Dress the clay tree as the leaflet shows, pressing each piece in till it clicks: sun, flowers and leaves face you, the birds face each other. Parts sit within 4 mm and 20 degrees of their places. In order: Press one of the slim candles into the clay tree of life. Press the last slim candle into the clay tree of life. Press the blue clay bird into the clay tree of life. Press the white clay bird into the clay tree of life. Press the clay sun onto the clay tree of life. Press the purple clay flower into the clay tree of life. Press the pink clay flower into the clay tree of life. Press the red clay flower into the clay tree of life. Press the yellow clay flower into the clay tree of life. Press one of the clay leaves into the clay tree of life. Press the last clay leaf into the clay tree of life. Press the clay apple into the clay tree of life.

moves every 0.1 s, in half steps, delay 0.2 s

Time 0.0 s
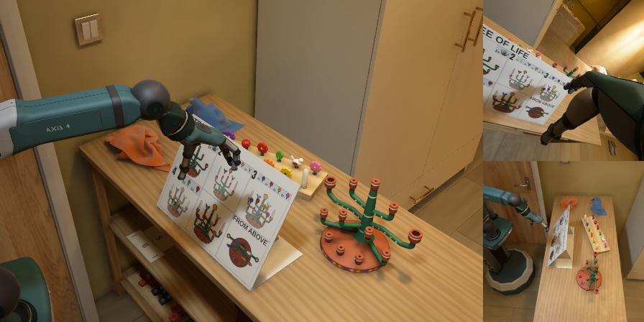C537 R480673469500600501592500539096t515488623i521606624m504606625e374631420

hold
R500496500
R500486500e500486500
R500474500e500472500
R500464500e500462500
R500454500e500460500
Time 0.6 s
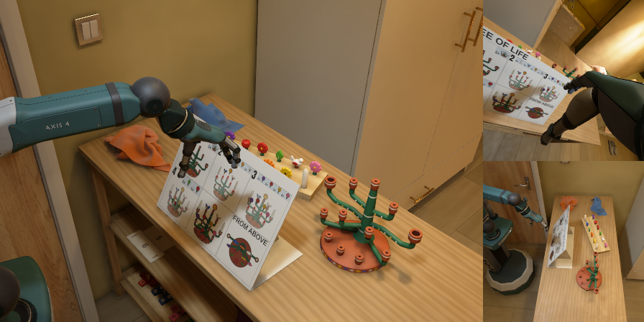C537 R480669470500600501592500539096t515488623i521606624m504606625e374628420

R500446500e502458501
R501452498e500458500
R501458498e500458500
R500460500e500458500
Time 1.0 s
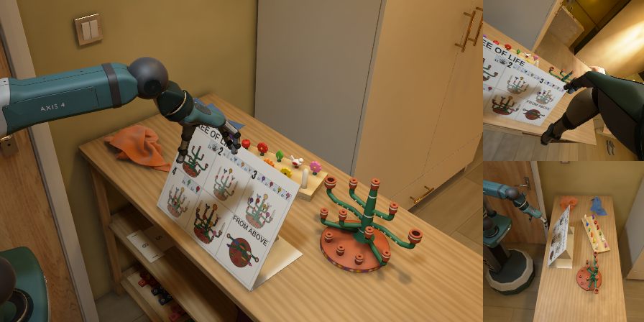C537 R480659469500600501592500539096t515488623i521606624m504606625e374619420

R500458500e500458500
R500458500e500458500
R500460500e500458500
R500458500e500458500
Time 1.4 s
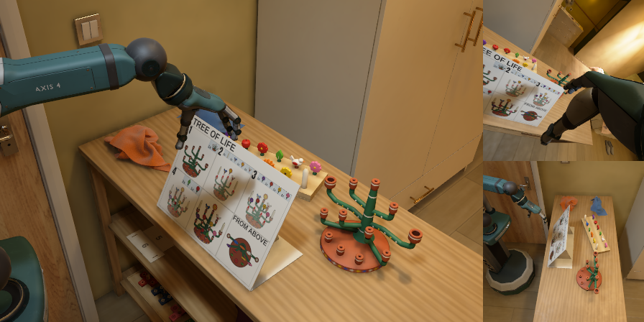C537 R480650469500600500592500539096t515488623i521606624m504606625e374610420

R500460500e500458500
R500458500e500458500
R500460500e500458500
R500460500e500458500
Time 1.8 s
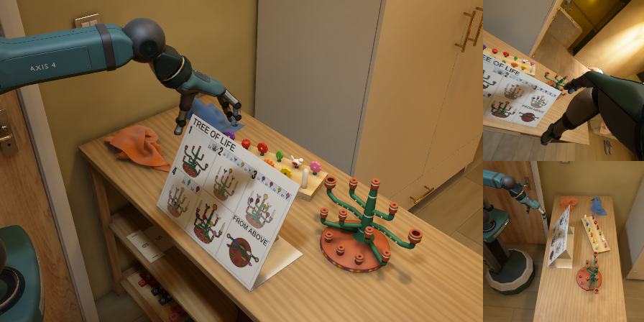C537 R480641469500600501592500539096t515488623i521606624m504606625e374601420

R500466500e498458499
R500478500e498466499
hold
R500498500
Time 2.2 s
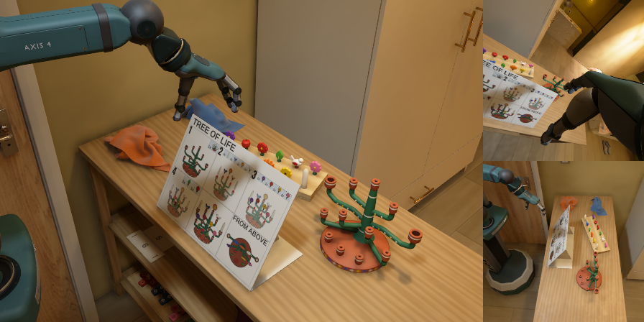C537 R480634469500600501592500539096t515488623i521606624m504606625e374592420

hold
hold
hold
B500500499
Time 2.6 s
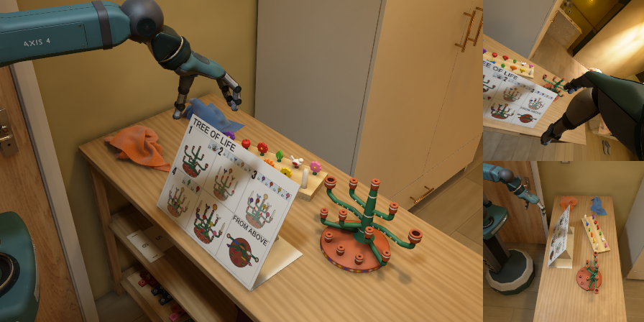C537 R480634469500600501592500539096t515488623i521606624m504606625e374592420

B500500491
B500500477
R501500498 B500500461
R502500497 B500500447
B500500437
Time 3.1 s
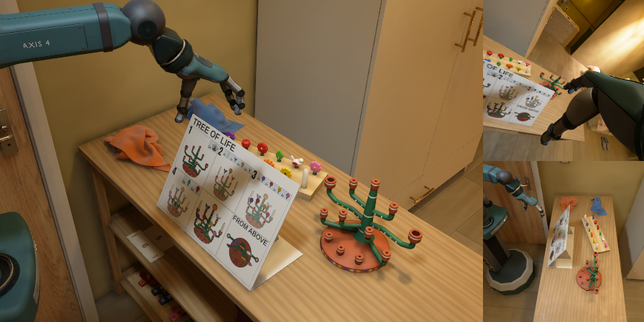C537 R484634459500600500595500531096t515488623i521606624m504606625e375592418

B500500431
B500500430
B500500433
B500500441
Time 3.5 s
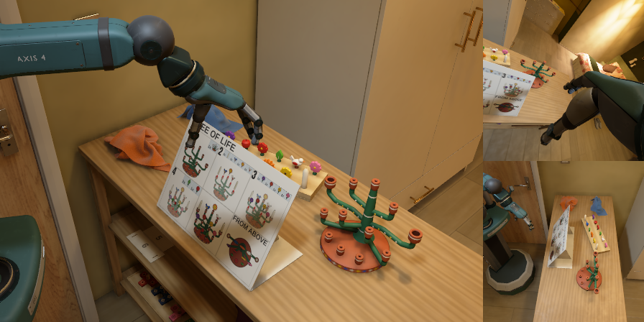C537 R491634432500600500599500511096t515488623i521606624m504606625e375592414

B500500452
B500500466
B500500482
B503500495
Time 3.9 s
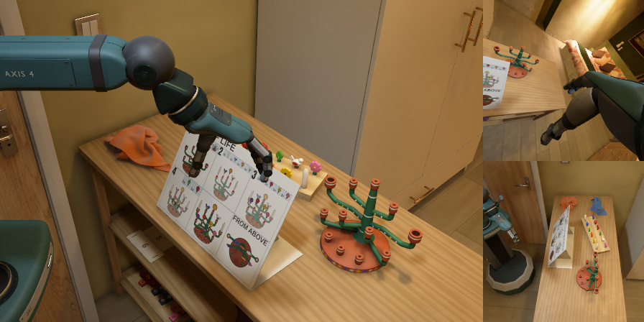C537 R493634414500600500600500498096t515488623i521606624m504606625e376592411

R499500502 B512500501
B525500502
R507502500 B538500501
B547500501
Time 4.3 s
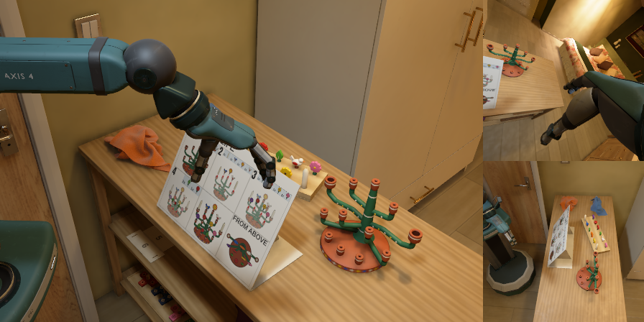C537 R499634414500600500600500498096t515488623i521606624m504606625e381592411

B555500500
B561500500
B564500500
B565500501
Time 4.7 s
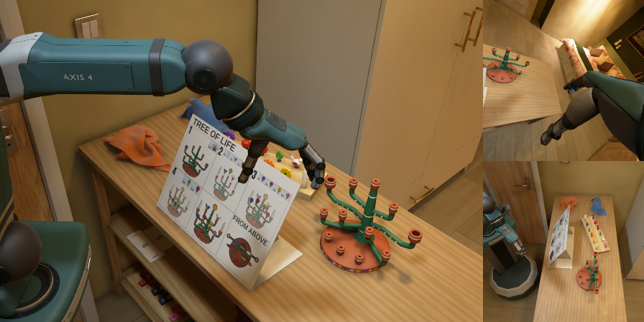C537 R521634413500600500600500498096t515488623i521606624m504606625e404592411

B562500501
B558500500
B551500500
B542500500
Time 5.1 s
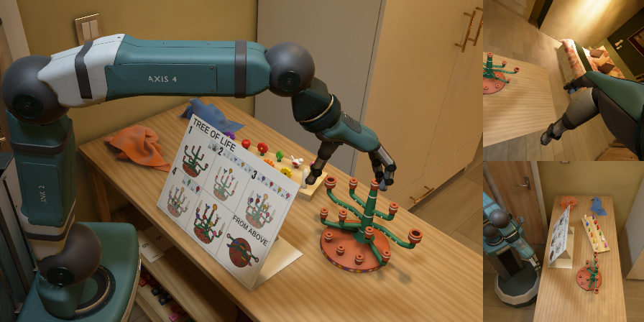C537 R548634413500600500600500498096t515488623i521606624m504606625e431592410

B531500500
B518500500
B507500502
B500500508
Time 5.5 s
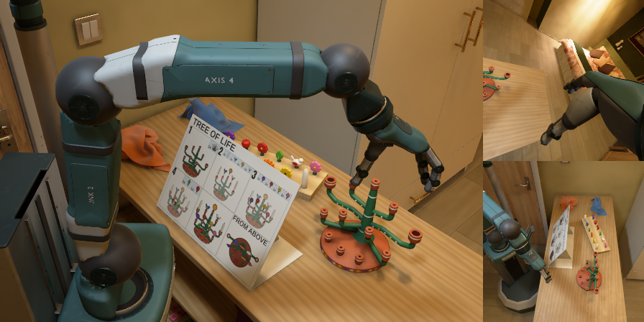C537 R562634413500600500600500498096t515488623i521606624m504606625e445592410

B499500519
B500500532
R501500503 B500500544
B500500554
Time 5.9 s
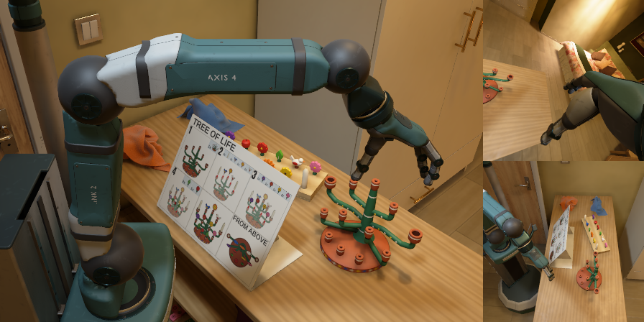C537 R562634422500600501600500505096t515488623i521606624m504606625e445592411

B500500562
R500500500 B500500568
R502502501 B500500574
B500500577
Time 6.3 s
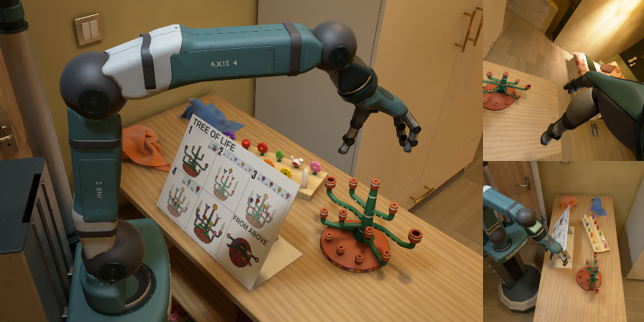C537 R557634448500600501597500524096t515488623i521606624m504606625e444592415

B500500578
B500500576
B500500573
B500500569
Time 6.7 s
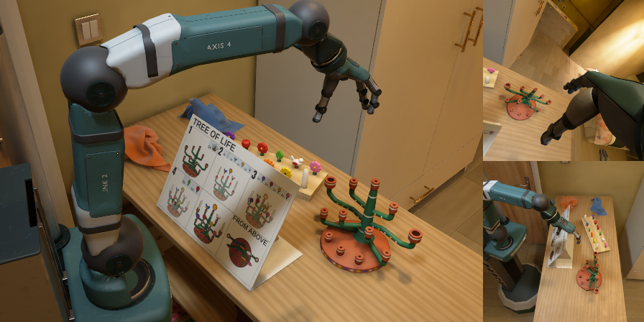C537 R546634474500600501590500543096t515488623i521606624m504606625e443592419

B500500562
B500500553
B500500543
B500500532
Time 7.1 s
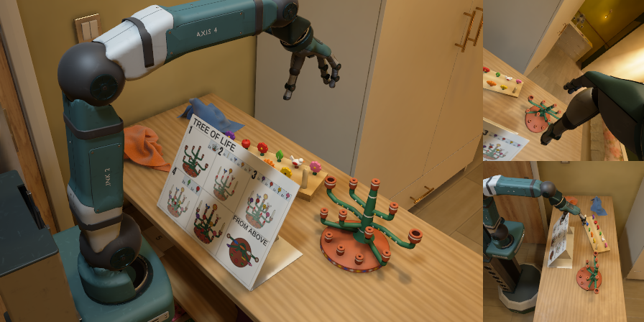C537 R530634498500600501579500561096t515488623i521606624m504606625e441592422

R501500498 B500500521
hold
R501500498 B506500501
B513500499
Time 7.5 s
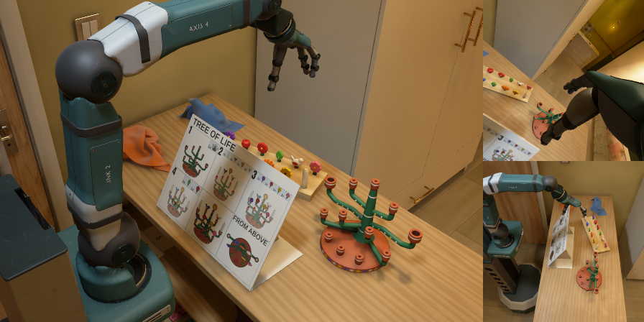C537 R526634503500600500576500565096t515488623i521606624m504606625e440592423

B514500499
hold
hold
hold
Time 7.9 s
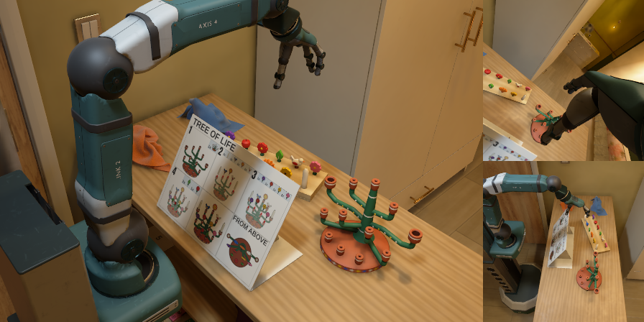C537 R530634506500600500576500565096t515488623i521606624m504606625e443592426

hold
hold
hold
hold
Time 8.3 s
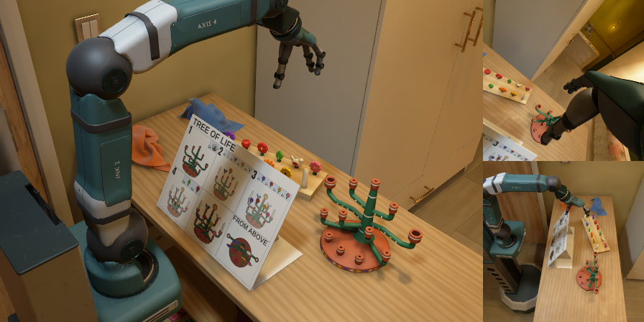C537 R529634506500600500576500565096t515488623i521606624m504606625e443592426

hold
R492518516500496500500t500502501i500498501m500498500
R480536532500492500500t500512501i500488501m500488500
R470554550499488502500t500511501m500488500
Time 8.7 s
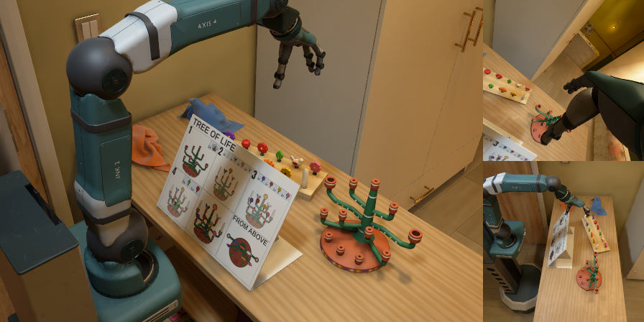C537 R528636508500600501575500566096t515490624i521604625m504605625e443592426

R464564560499484502500t500513500i500488500m500488500
R460572565499482502500t500511500i500489500m500488500
R458574568499482502500t500512500i500488500m500488500
R458572568499484502500t500514500i500489500m500488500
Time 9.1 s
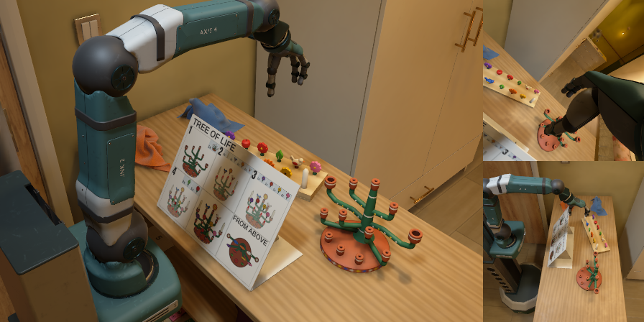C537 R522649518499600499568501573070t515504624i521589626m504590625e446592430

R457574570499484502500t500512500i500489500m500488500
R457574570499484502500t500510500i500495500m500493500
R456574569499484502500t500502500i500494500m500495500
R456574569499486502500t500502500m500497500
